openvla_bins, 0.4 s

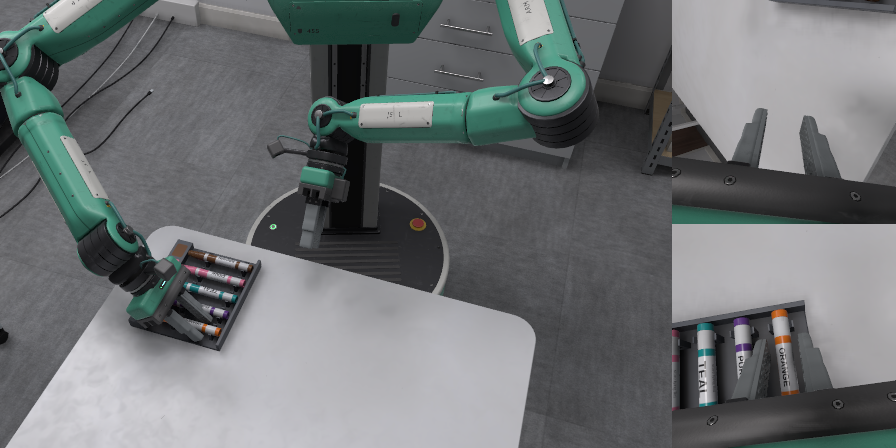R -234 175 1190, 61 66 44, -30 71 -64, 27. L -44 29 1183, -20 98 2, 23 3 97, 32. Base. Camera 1026, 0 -67 -74

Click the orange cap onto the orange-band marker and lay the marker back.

127 115 114 128 128 128 63 128 128 128 128 128 128 74 128 128 128
